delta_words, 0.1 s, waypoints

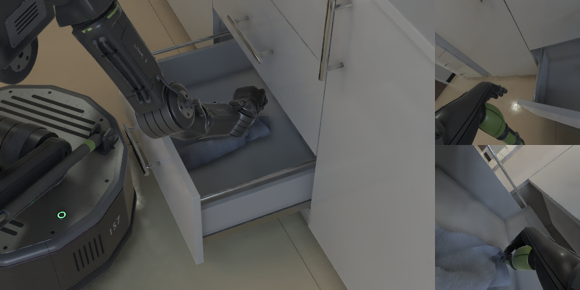R 62 1273 1281, 28 91 30, -1 -31 95, 0, tips 15 41 126, 17 51 126, 6 44 69, -10 40 61, -21 39 55. L -298 1026 1359, 0 100 0, -41 0 -91, 96, tips 15 12 123, 21 -106 124, 4 -106 125, -13 -107 122, -28 -104 102. Camera 1420, -1 73 68, 100 2 0

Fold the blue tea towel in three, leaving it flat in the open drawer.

R right 7 up 26 away 15 tipnear 1 cw 12 tipright 5t502523491i503479490m500500495r500501496l500501497 L right 0 tipaway 0
